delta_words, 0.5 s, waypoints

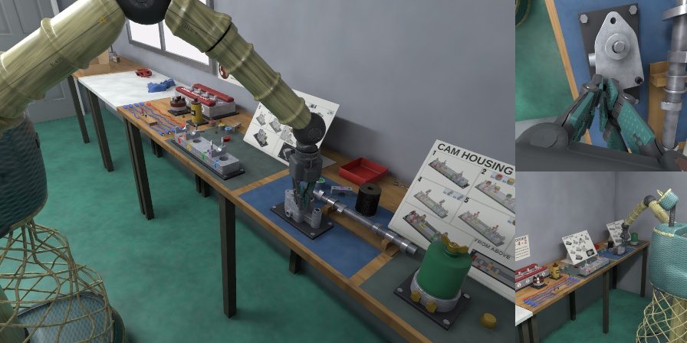R 146 546 790, 1 100 1, 97 -2 24, 8. Base. Camera 641, 1 49 87, 100 -2 0

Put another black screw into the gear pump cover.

R left 12 down 6 away 4 cw 62 tipleft 1 close 8
